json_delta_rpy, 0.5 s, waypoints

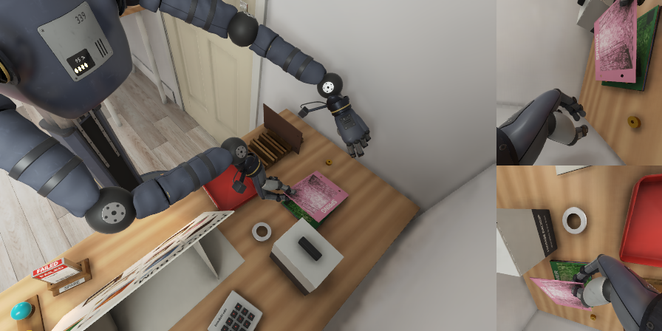R 630 54 73, 93 30 -19, -13 -21 -97, 0, tips 16 40 124, 26 50 125, 9 52 125, -9 40 59, -20 38 54. L 767 273 100, 49 18 -85, -53 84 -13, 14, tips 15 -32 124, 23 -62 125, 6 -61 125, -10 -40 66, -21 -39 59. Base. Camera 640 -339 743, -20 53 -82, 92 40 3

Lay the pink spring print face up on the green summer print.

{"right": {"position": {"x": 1.7, "y": 7.7, "z": -20.6}, "rotation": {"roll": 3.1, "pitch": 1.2, "yaw": 0.0}, "thumb": {"thumb_x": 2.2, "thumb_y": 25.6, "thumb_z": -12.2}, "index": {"index_x": -5.1, "index_y": -11.7, "index_z": -5.6}, "middle": {"middle_x": -3.3, "middle_y": -12.1, "middle_z": -6.8}, "ring": {"ring_x": -0.2, "ring_y": 0.2, "ring_z": -0.4}, "little": {"little_x": 0.6, "little_y": -0.1, "little_z": 0.2}}, "left": {"position": {"x": 0.0, "y": 0.0, "z": -0.1}, "thumb": {"thumb_x": 0.0, "thumb_y": 0.1, "thumb_z": 0.0}, "middle": {"middle_x": 0.0, "middle_y": -0.7, "middle_z": 0.1}, "ring": {"ring_x": 0.0, "ring_y": 0.0, "ring_z": 0.1}, "little": {"little_x": 0.8, "little_y": 0.1, "little_z": 0.2}}}
